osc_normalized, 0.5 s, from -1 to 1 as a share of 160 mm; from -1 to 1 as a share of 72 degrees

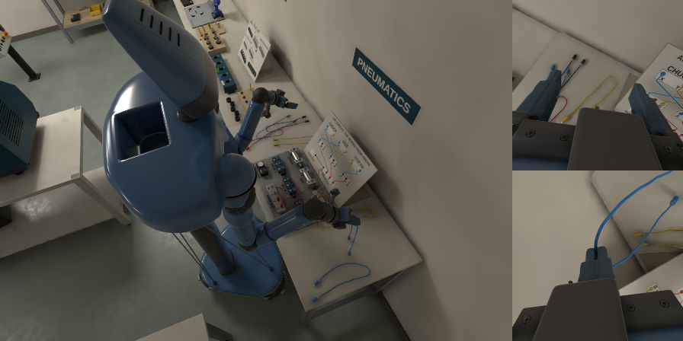R 490 -327 1080, 74 -23 -63, -52 39 -76, 3. L 504 371 1137, 72 26 -64, 34 -94 0, 94. Base. Camera 58 -660 2134, 12 56 -82, 94 -34 -10

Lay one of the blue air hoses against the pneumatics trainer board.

[-0.436, 0.253, -0.424, 0.057, 0.140, 0.005, 0.99, 0.000, 0.000, 0.000, 0.000, 0.000, 0.000, -1.00, 0.000, 0.000, 0.000]
